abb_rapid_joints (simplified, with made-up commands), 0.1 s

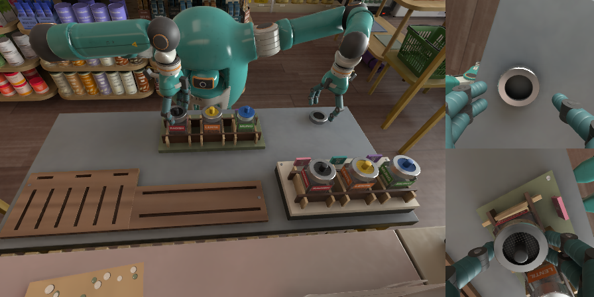R joints 126 63 -70 113 116 -97 -74, 401 -104 114, -1 1 -100, -91 41 1, 53, tips 0 -35 145, 12 36 146, -12 34 147. L joints 122 119 -87 126 -70 93 52, 339 405 52, 0 -1 -100, 95 32 0, 79, tips 0 48 146, 12 -47 147, -12 -47 147. Torso joints 418. Base. Camera 941 -35 595, -63 9 -77, 10 99 4
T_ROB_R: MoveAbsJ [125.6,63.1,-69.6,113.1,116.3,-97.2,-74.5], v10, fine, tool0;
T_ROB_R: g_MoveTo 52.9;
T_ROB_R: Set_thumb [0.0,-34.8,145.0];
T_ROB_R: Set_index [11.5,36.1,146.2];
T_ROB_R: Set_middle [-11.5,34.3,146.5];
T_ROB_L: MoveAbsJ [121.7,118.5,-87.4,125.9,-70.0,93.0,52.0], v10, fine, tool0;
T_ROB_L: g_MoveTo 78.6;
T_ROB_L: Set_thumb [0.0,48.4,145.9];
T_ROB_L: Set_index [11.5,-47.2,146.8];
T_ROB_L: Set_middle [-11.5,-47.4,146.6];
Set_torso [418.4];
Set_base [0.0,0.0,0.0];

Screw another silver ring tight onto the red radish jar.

T_ROB_R: MoveAbsJ [128.0,63.9,-72.6,113.3,117.1,-95.4,-48.4], v150, fine, tool0;
T_ROB_R: g_MoveTo 38.0;
T_ROB_R: Set_thumb [0.0,-1.7,133.2];
T_ROB_R: Set_index [11.5,8.8,139.4];
T_ROB_R: Set_middle [-11.5,6.4,139.4];
T_ROB_L: g_MoveTo 79.0;
T_ROB_L: Set_thumb [0.0,48.3,145.9];
T_ROB_L: Set_middle [-11.5,-47.3,146.6];
